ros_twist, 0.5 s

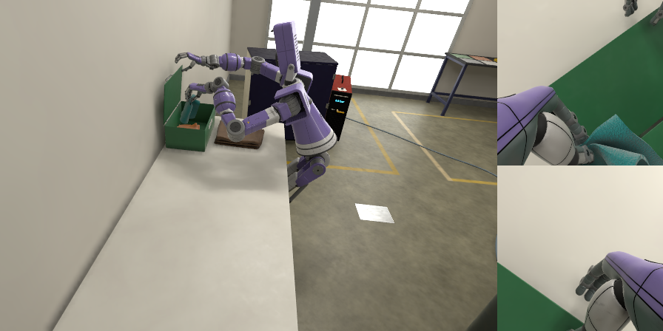R 797 -116 409, 73 39 -56, 49 27 83, 50, tips 15 15 124, 21 79 125, 4 79 125, -12 80 122. L 641 137 305, 50 -1 -87, -87 1 -50, 4, tips 17 -33 125, 21 -51 126, 8 -52 126, -13 -48 121. Base. Camera 24 1763 991, 12 -83 -54, -98 -20 9

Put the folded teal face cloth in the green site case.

right_twist: {linear: {x: 0.000, y: 0.000, z: 0.000}, angular: {x: 0.00, y: 0.00, z: 0.00}}
right_gripper: {position: 0.049}
right_thumb: {thumb_x: 0.000, thumb_y: 0.000, thumb_z: 0.000}
right_index: {index_x: 0.000, index_y: 0.000, index_z: 0.000}
right_middle: {middle_x: 0.000, middle_y: 0.000, middle_z: 0.000}
right_ring: {ring_x: 0.000, ring_y: 0.000, ring_z: 0.000}
left_twist: {linear: {x: 0.073, y: -0.119, z: -0.044}, angular: {x: 0.01, y: 0.00, z: 0.14}}
left_gripper: {position: 0.000}
left_thumb: {thumb_x: 0.000, thumb_y: 0.000, thumb_z: 0.000}
left_index: {index_x: 0.000, index_y: 0.000, index_z: 0.000}
left_middle: {middle_x: 0.000, middle_y: 0.000, middle_z: 0.000}
left_ring: {ring_x: 0.000, ring_y: 0.000, ring_z: 0.000}
cmd_vel: {linear: {x: 0.000, y: 0.000}, angular: {z: 0.000}}
